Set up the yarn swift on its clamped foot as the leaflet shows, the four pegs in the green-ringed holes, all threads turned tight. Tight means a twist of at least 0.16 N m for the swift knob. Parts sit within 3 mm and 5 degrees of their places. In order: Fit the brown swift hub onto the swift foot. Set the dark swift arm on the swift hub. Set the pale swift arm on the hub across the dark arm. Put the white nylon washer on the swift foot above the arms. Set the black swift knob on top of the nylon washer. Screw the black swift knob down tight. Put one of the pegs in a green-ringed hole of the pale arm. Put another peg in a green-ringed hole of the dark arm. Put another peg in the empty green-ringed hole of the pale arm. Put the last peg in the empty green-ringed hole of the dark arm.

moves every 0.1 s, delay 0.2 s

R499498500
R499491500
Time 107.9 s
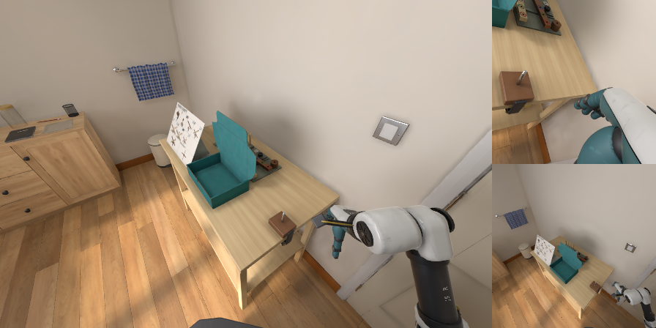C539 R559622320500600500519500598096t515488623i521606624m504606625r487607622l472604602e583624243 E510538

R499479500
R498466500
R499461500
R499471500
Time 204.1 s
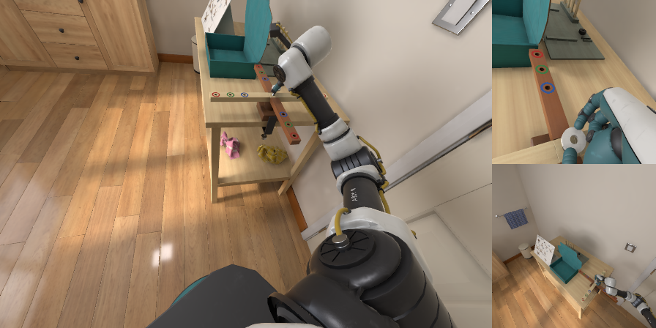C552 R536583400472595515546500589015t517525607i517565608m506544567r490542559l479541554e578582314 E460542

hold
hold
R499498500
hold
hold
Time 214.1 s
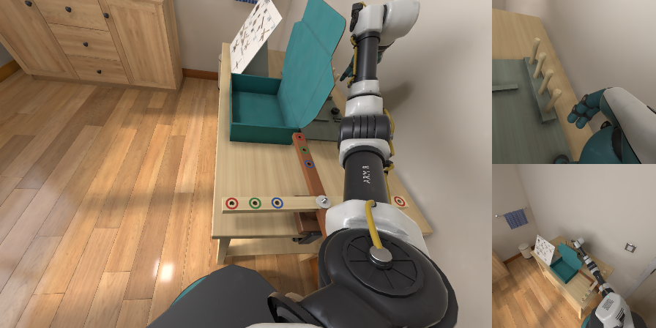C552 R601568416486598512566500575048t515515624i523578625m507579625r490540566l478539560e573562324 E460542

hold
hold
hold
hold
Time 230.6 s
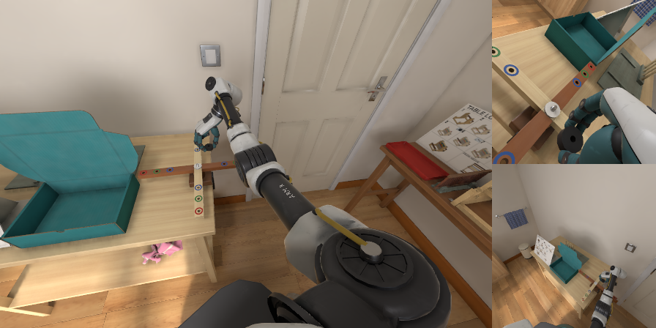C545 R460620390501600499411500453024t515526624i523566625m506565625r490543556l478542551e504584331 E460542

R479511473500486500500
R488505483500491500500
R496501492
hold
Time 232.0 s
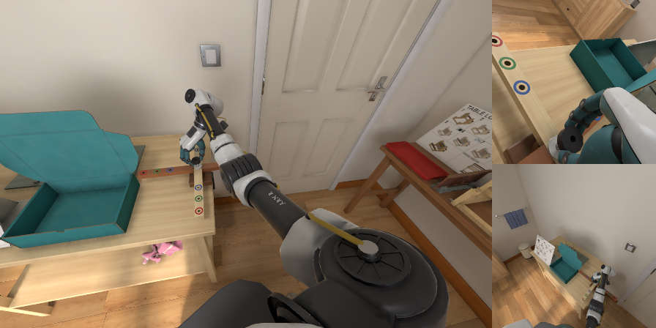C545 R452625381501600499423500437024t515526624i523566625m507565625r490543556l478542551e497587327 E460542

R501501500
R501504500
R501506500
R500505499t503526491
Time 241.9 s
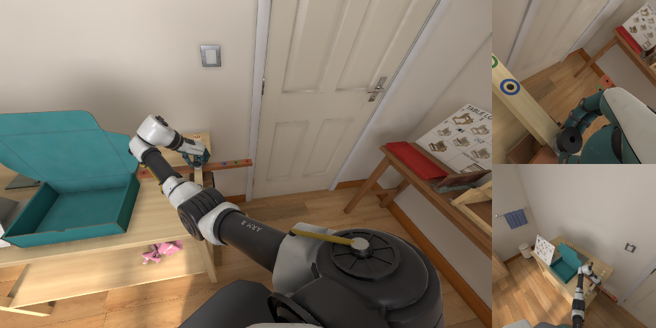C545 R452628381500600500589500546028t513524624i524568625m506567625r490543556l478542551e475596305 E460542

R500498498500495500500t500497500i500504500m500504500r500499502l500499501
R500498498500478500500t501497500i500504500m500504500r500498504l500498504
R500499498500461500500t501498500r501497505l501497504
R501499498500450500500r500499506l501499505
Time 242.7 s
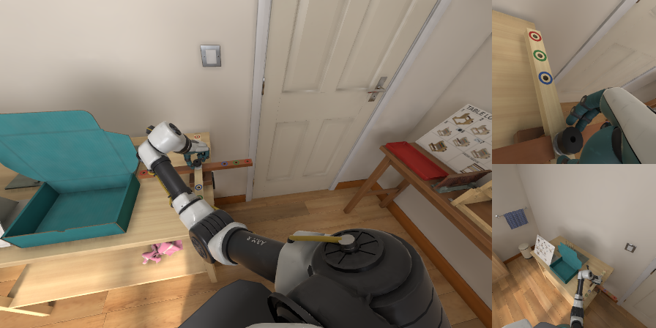C545 R452629381500600499532501595039t515520624i524574625m506573625r490541563l478539557e485613296 E460542

R500498499501440500500
R500498499500440500500r500499501l501500501
R500498499500440500500
R500498499499440501500
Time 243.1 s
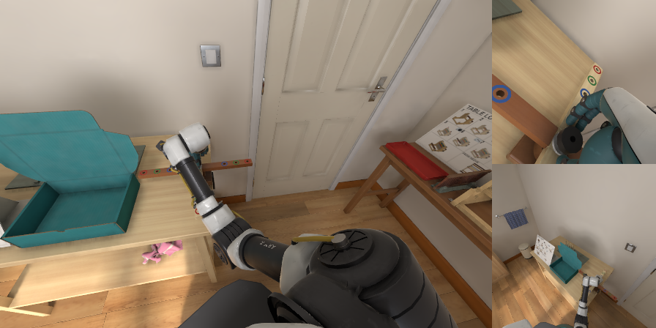C545 R452629381501600500452500587039t515520624i524574625m506573625r490541565l478539559e499618301 E460542

R500498499499440501500
R500497499499439500500
R500497499499440500500
R500497499499446501500
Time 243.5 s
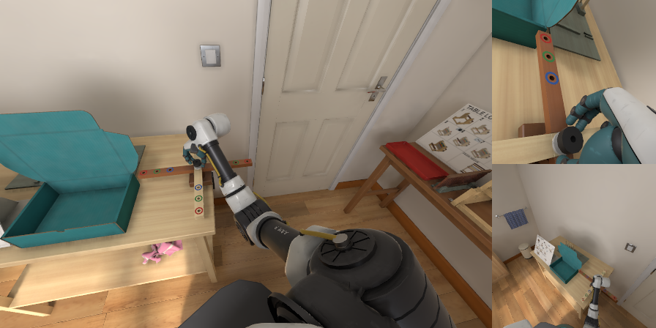C545 R452629381501600501405501532039t515520624i524574625m506573625r490540566l479539560e508613312 E460542

R500497498498455501500
R500498498499462500500
R500497498500470500500
R500497498500483500500
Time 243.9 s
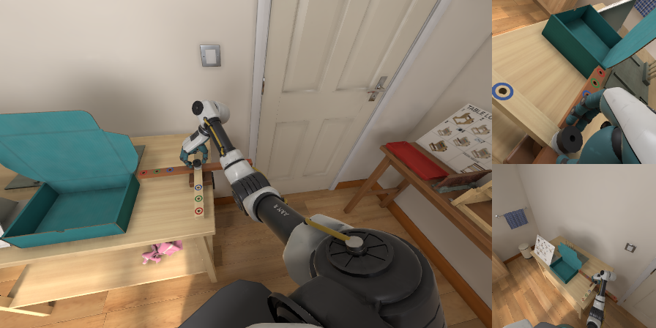C545 R452629381500600500411500454039t515520624i524574625m506573625r490540566l479539560e501593325 E460542

hold
hold
Rt500504500i500495500m500496500
hold
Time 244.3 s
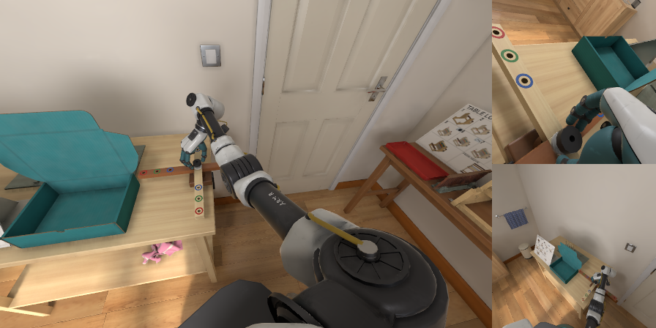C545 R452628381500600500423500436039t515520624i524574625m506573625r490540566l479539560e497587327 E460542

Rt500504500i500495500m500496500
Rt500504500i500495500m500496500
Ri499500500m500496500
Ri499498500m500499500
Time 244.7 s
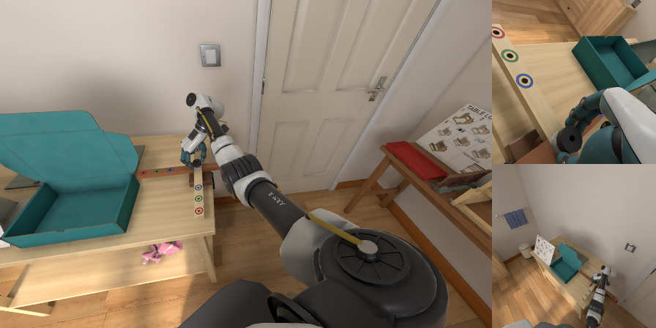C545 R452628381500600500423500436030t515524624i524569626m506568625r490540566l479539560e497587327 E460542

Rt501516496i499491498m500494498r500500498l500500498
Rt502526492i499485496m500489496r500500497
R500498498500507500500r500500497l501500497
R500498498500520500500i498486496m500488496r500500497
R500498498501531500500t502522493m499489496r500500497l501500498
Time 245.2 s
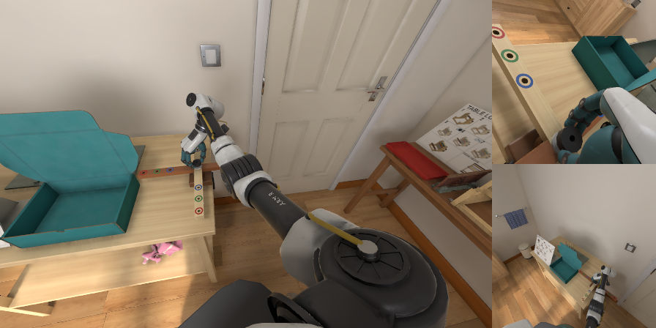C545 R452629381500600500421500439025t515527624i525567625m506567625r490540563l479539557e498589327 E460542

R501498498501537500500t503521494i497488497r500500497l500500498
R500498498500546500500t503522493r500500497l500500498
R500499499500555500500t503518495i498490497m500492497l500500498
R500499499500560500500t503517495r500501497l500501498
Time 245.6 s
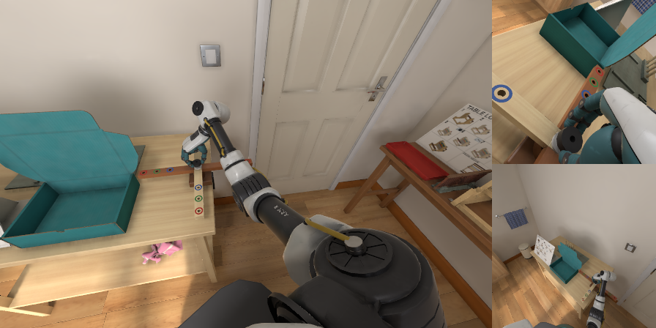C545 R452628381501600500401501485025t514526624i524567626m505566625r490540560l479539554e507604320 E460542

R500499498500559500500t503519495l500501498
R500499498500559500500t503520494i498489497m500491497
R500499498500560500500t503521494i498488497r500501499l500501499
R500499498501561499500l500501499
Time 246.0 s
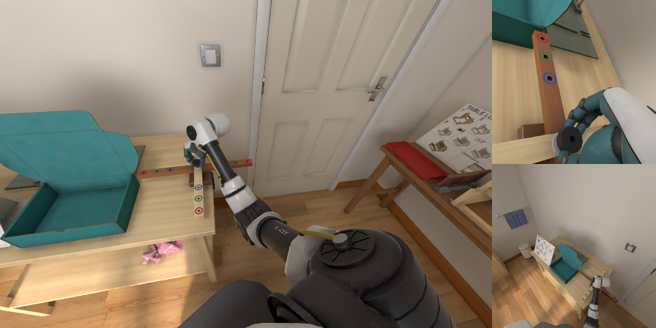C545 R452629381500600499416500554026t515526624i524567625m506567625r490541557l479540552e507615310 E460542

R499499498500561499500r499501499
R499499498500560499500t502520494r499501499l500501499
R499499499500560498500
R499499499500560498500t502519495i498489497r500502500
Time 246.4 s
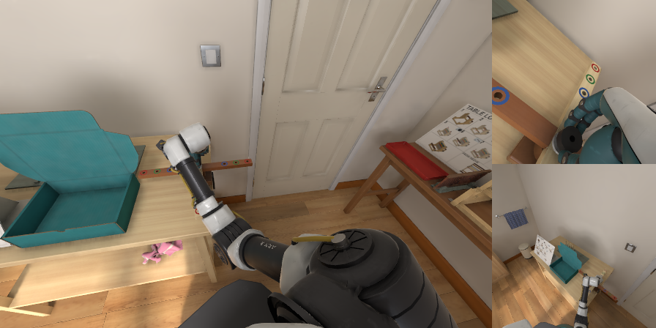C545 R452629381499600500495500600025t515526624i524567626m506566625r490542556l478542551e490616296 E460542

R499499499500559499500t503518495i498490497m500492497
R499499498500557499500r500501500
R499499498499552499500
R500498498499536499500
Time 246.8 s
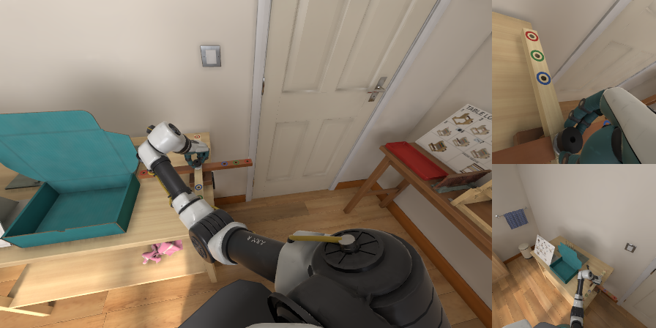C545 R452629382499600501569500572026t514526624i524566625m506566625r490543556l478542551e479605300 E460542

R500498498499518499500
Rt504520494
hold
Rt504516496i499492498m500493498
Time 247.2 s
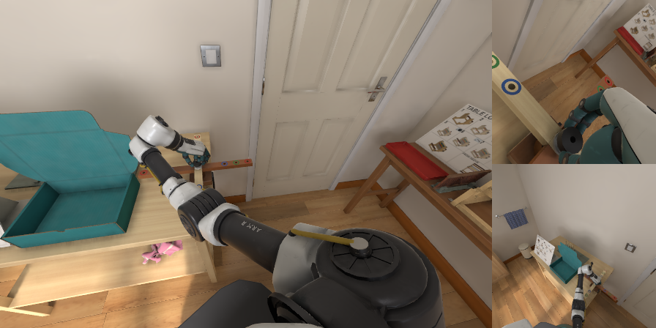C545 R452629381500600501589500546026t514526624i524566625m506566625r490543556l478542551e476596305 E460542

Rt502509498i499495499m500496499
Rt500502500i500499500m500499500
Rt500499500i500501500m500501500
Rt500497500i500503500m500503500
Ri500503500m500503500
Rt500498500
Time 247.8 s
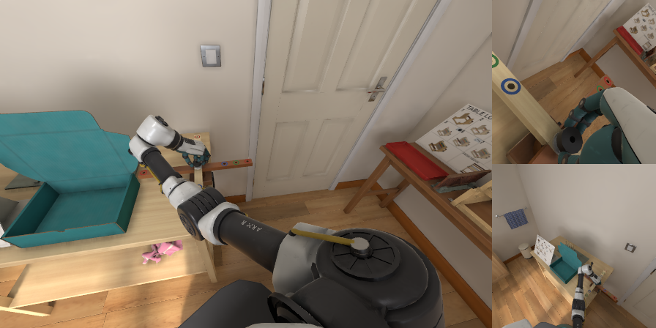C545 R452629381500600500589500546030t514524624i524569626m506568625r490543556l478542551e475596305 E460542

Rt500499500i500502500r500499502l500499501
Rm500501500r500498506l501498505
R500498499500494500500t501498500i500503500m501503500r500499504l500498504
R500498499500477500500r500497504l501498504
R500499499500460500500r500498504l501498503
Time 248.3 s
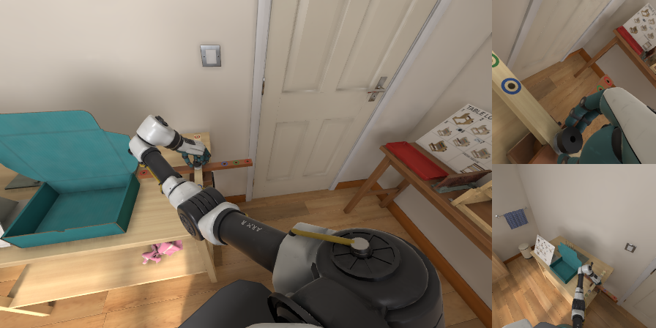C545 R452629381500600500588500547034t514522624i524572626m506571625r490542560l478540554e476596305 E460542

R501499498500449500500t500499500m500501500l501499503
R501498498500444501500
R501498499501441500500r500500502l500500501
R500498499501440500500r500501502l500500501
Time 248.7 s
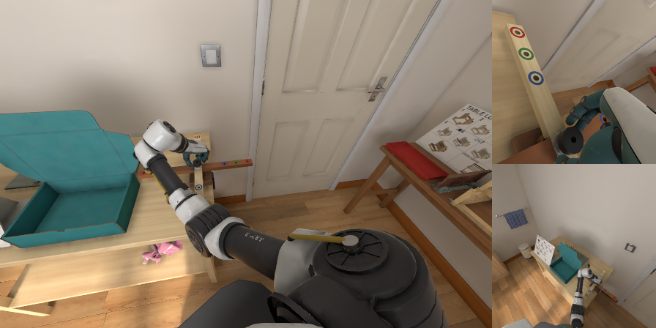C545 R452629381500600499558501582038t515520624i524574626m507573625r490539564l479538557e480607298 E460542

R500498499501440500500
R500498499500439500500l500501501
R500498499500439500500
R500498499500440501500
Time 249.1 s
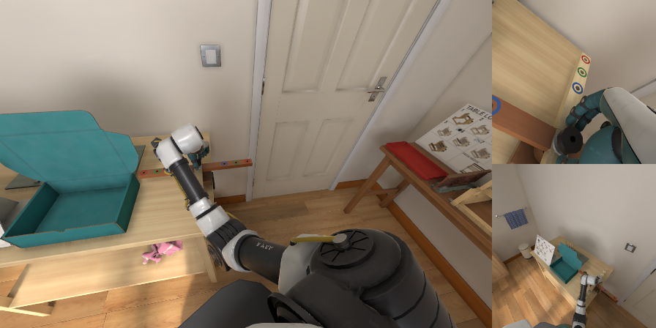C545 R452629381501600500469500595039t515520624i524574626m506574626r490540566l479538559e496618298 E460542

R500498499499440501500
R500498499499440500500
R500498499499440500500
R500497499499441501500
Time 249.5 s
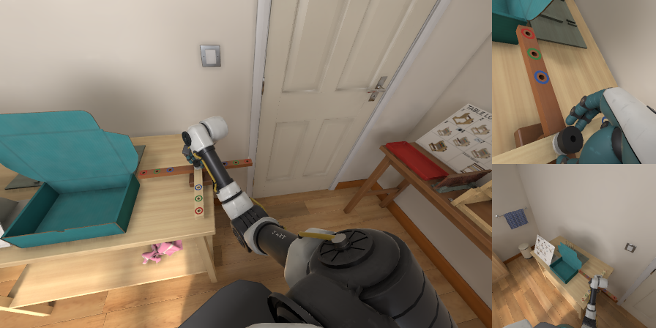C545 R452629381501600501408501540039t515520624i524574626m506574626r490540566l478539559e508613312 E460542

R500497499499448501500
R500497499499456501500
R500498498499462500500
R500497498499472500500
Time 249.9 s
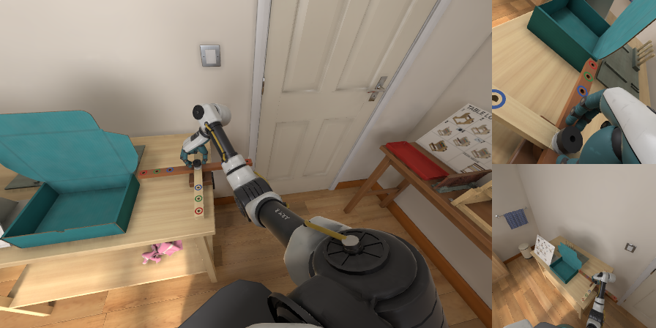C545 R452629381500600501406500465039t515520624i524574626m506574626r490540566l478539559e503597323 E460542

R500497497500485500500
hold
hold
Rt500505500i500493500m500495500
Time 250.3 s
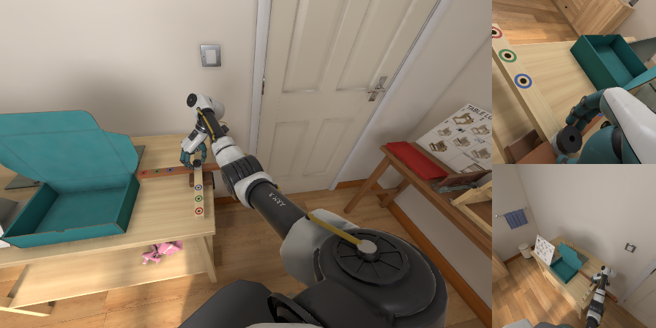C545 R452629381500600500423500436039t515520624i524574626m506574626r490540566l478539559e498588327 E460542

hold
Rt500505500i499493500m500494500
Rt500501500m500495500
Rt501511497i499493498m500495498r500500498l501500499
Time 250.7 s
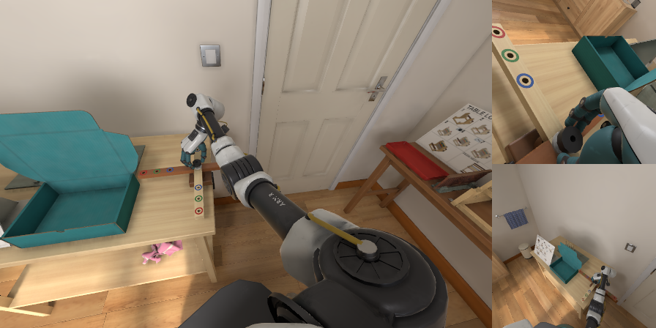C545 R452629381500600500423500436030t515524624i524568626m506569626r490540566l478539559e498588327 E460542

Rt502521494i499489496m500492496r500500497l501500497
Rt502524493i499488496m499491496r500500497
Ri498488497r500500497l501500497
R500497499500508500500r500500497
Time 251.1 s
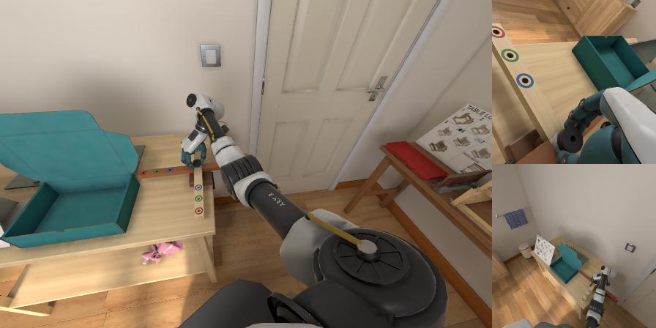C545 R452629381500600500423500436026t516526624i524566625m506566625r490540564l479539557e498588327 E460542

R500497499500521500500t501521494m500491497r500500497l500500498
R500497499500532500500i498487496r500500497l500500498
R500498499501539500500t501523493m500490496l500500498
R500498499501547500500t502522493r500501497l500501498
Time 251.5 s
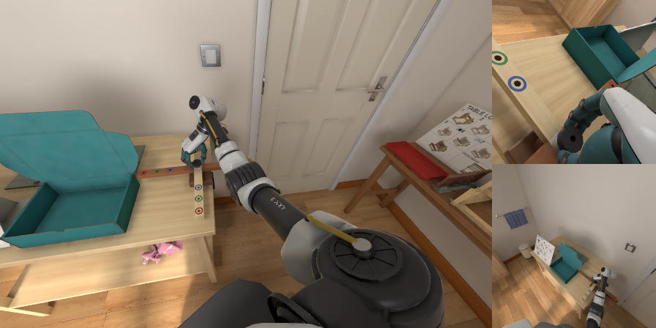C545 R452629381500600500410500457025t515526624i524566626m506566625r490540560l479539554e503597324 E460542

R500498499500555500500t502520494i498488497m500491497l500501498
R500498499500559500500
R500498499500560500500t501519495i498489497m500492497r499501498l500501499
R500498499501560500500t501518495i498490497
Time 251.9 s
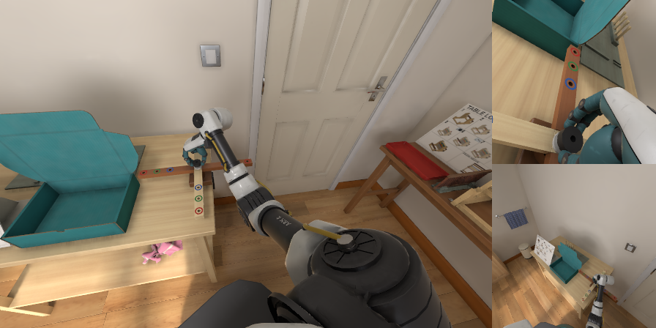C545 R452629381500600499404501528025t515526624i524566626m507566625r490541557l479540552e508612313 E460542

R500498499501561500500t501517495m499493497r500501499l500501499
R500498499500560499500t502516496i499491497m499494498r500502499
R500498499500560499500t502515496
R500498499500560498500t502516496
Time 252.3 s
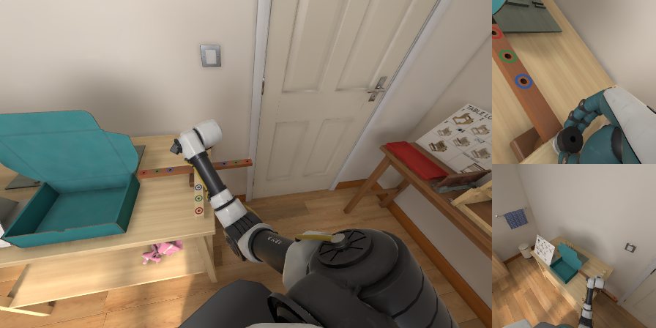C545 R452629381499600499457500590026t514525624i524566626m506566625r490542556l478542551e497618299 E460542

R500498498500559498500t502517496
R500498498500560499500m500493498
R500498498500559499500
R500498498500556499500
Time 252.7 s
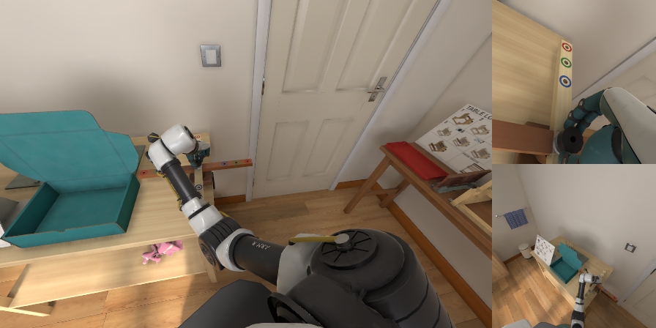C545 R452629381499600499537501593026t514526624i525565625m506567625r490543556l478542551e483611296 E460542

R500498498500551499500
R500498498500535499500
Rt504516496i498492498m499494498
R500498498500503500500
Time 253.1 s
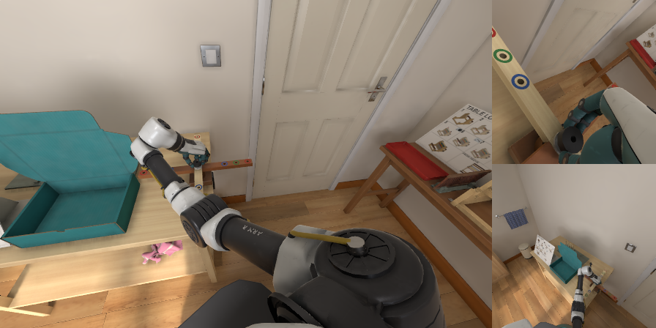C545 R452629381500600500587500549026t514526624i525565625m507567625r490543556l478542551e476597304 E460542

hold
hold
R500498499t501509498i499495499m500496499
Rt500501500i500499500m500499500
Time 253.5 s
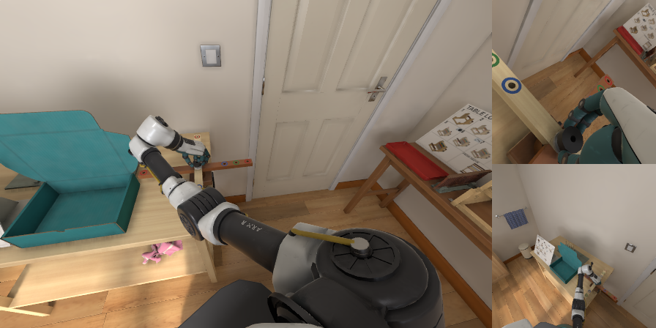C545 R452629381500600500589500546027t515525624i524567626m506567626r490543556l478542551e475596305 E460542

Rt500498500i500502500m500502500
Rt500496500i500504500m500504500
Rm500504500
hold
Rt501500500i500502500r500498504l500499504
Rt500501500l500499503
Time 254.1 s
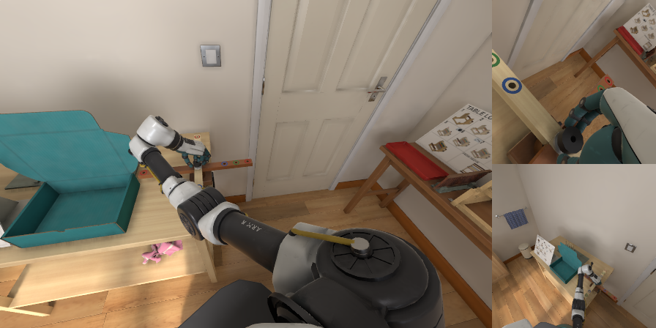C545 R452629381500600499589500546035t515521624i524570626m506571626r490543556l478542551e475596305 E460542

R500498498500493500500t500498500i499503500m500502500r500498507l501498505
R500498498500474500500t500498500r500499504l500500503
R500498498500457501500r500500504l500500503
R501498498501446501500r500500502l500500502
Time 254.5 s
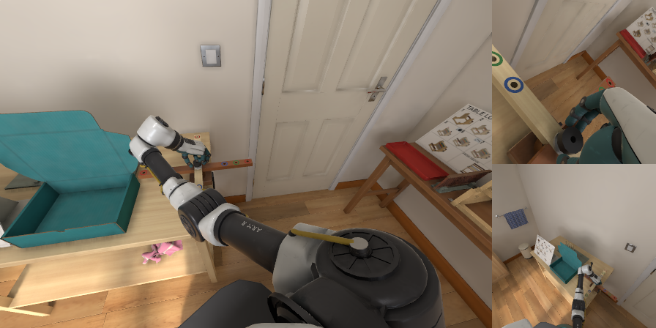C545 R452629381500600499581500558038t515520624i524573626m506573626r490541562l478540556e477599303 E460542

R501498499501442500500r500500502
R501499499501440499500r500500502l501500501
R500498500501441500500l501500501
R500498499500440500500
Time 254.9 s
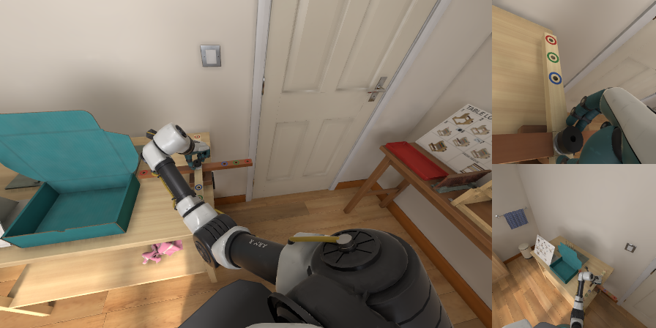C545 R452629381500600499516500599039t515520624i523574626m506573626r490541565l478540558e486614295 E460542

R500498499500439500500l500499501
R500498499500440500500r500499500
R500498499500440501500
R500498499499440501500
